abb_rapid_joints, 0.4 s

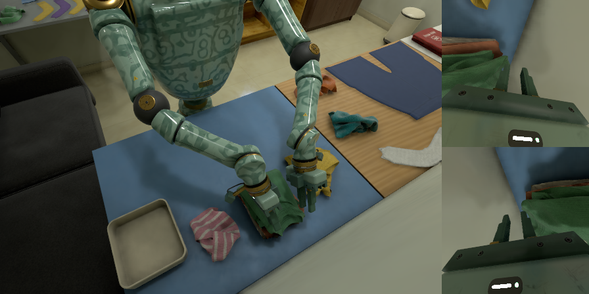R joints 69 4 -79 47 47 -52 -14, 699 -40 107, 67 12 -73, -74 12 -66, 24. L joints 69 11 -80 52 51 -49 -18, 701 80 106, 67 -15 -73, 74 11 66, 23. Torso joints 383. Base. Camera 773 -265 746, -49 27 -83, 45 89 2
T_ROB_R: MoveAbsJ [68.7,4.0,-78.9,46.7,47.2,-52.1,-13.5], vmax, fine, tool0;
T_ROB_R: g_MoveTo 23.6;
T_ROB_L: MoveAbsJ [68.7,11.2,-79.6,51.9,50.7,-48.9,-18.1], vmax, fine, tool0;
T_ROB_L: g_MoveTo 23.5;
Set_torso [382.8];
Set_base [0.0,0.0,0.0];

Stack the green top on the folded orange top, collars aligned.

T_ROB_R: MoveAbsJ [69.3,4.8,-78.4,49.1,47.8,-54.2,-12.6], vmax, fine, tool0;
T_ROB_L: MoveAbsJ [70.0,12.4,-80.9,54.3,51.9,-50.2,-16.6], vmax, fine, tool0;
Set_base [-0.1,0.0,0.0];
